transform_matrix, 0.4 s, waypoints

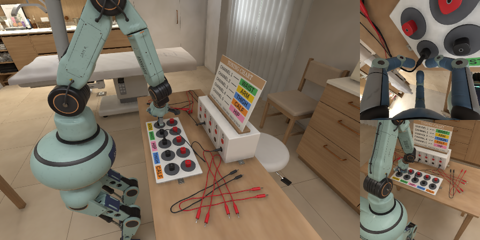R 307 112 67, -1 52 -86, -87 -43 -25, 23, tips 0 -20 133, 17 10 133, -17 10 133. Base. Camera 232 -704 612, 18 80 -57, 97 -24 -2
matrix: 0.498 -0.867 -0.013 0.307 -0.740 -0.432 0.516 0.112 -0.453 -0.247 -0.857 0.067; gripper: 0.023; thumb: 0.000 -0.020 0.133; index: 0.017 0.010 0.133; middle: -0.017 0.010 0.133
base: 0.000 0.000 0.000

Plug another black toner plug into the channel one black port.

matrix: 0.498 -0.867 -0.015 0.307 -0.739 -0.433 0.516 0.109 -0.454 -0.246 -0.857 0.070; gripper: 0.021; thumb: 0.000 -0.018 0.133; index: 0.016 0.009 0.133; middle: -0.016 0.010 0.132
